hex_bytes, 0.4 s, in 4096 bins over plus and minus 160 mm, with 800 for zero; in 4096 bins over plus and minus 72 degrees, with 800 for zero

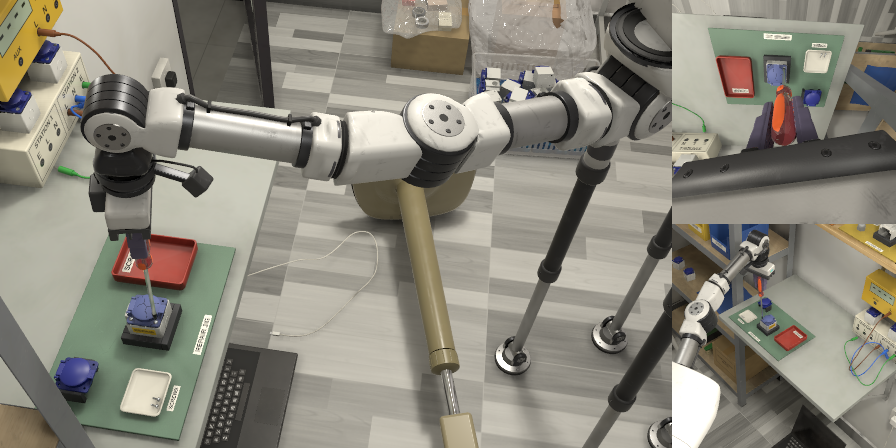R -251 805 596, -9 100 -1, 12 0 -99, 22. Base. Camera 1066, 0 79 61, 100 0 0

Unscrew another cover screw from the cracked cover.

80B7ED7FB801800D30FFF800800800
